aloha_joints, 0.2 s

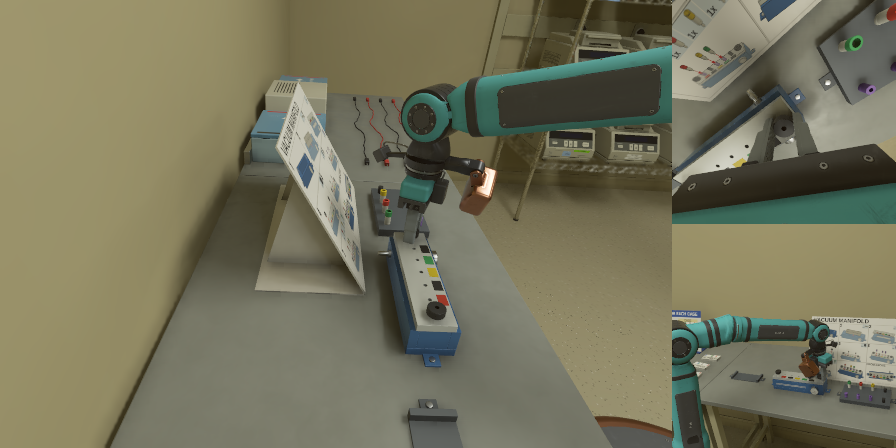R joints 52 1 108 0 71 166, 425 -470 74, 0 0 -100, -62 -79 0, 25. Base. Camera 745 104 468, -24 -82 -52, -97 25 6
[0.912, 0.021, 1.877, 0.001, 1.238, 2.897, 0.23, 0.000, 0.000, 0.000]

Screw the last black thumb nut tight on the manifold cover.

[0.911, 0.022, 1.877, 0.000, 1.240, 2.893, 0.37, 0.000, 0.000, 0.000]
